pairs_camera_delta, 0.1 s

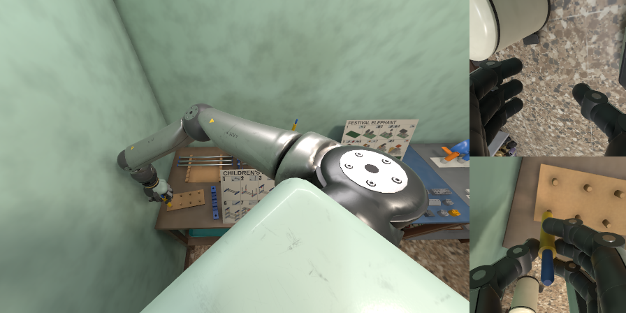R -339 200 753, -1 63 78, 90 -33 28, 11, tips 0 -15 145, 23 4 144, 0 13 144, -23 5 144. L -76 1045 566, 2 89 46, 25 -45 86, 50, tips 0 34 145, 23 -33 147, 0 -33 147, -23 -33 147. Base. Head -41 52. Camera 1616, 0 -62 -78

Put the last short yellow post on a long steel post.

R: position x=+12 y=-23 z=-19 rotation rx=+0.0 ry=+1.7 rz=+2.0 grip=-11 thumb thumb_x=+0 thumb_y=+19 thumb_z=-9 index index_x=+0 index_y=+0 index_z=+0 middle middle_x=+0 middle_y=-21 middle_z=-10 ring ring_x=+0 ring_y=+0 ring_z=+0 | L: position x=+0 y=+0 z=+0 grip=+1 thumb thumb_x=+0 thumb_y=+0 thumb_z=+0 index index_x=+0 index_y=+0 index_z=+0 middle middle_x=+0 middle_y=+0 middle_z=+0 ring ring_x=+0 ring_y=+0 ring_z=+0 | base forward=+0 left=+0 turn_left=+0.0 | head pan=+0.1 tilt=+0.0
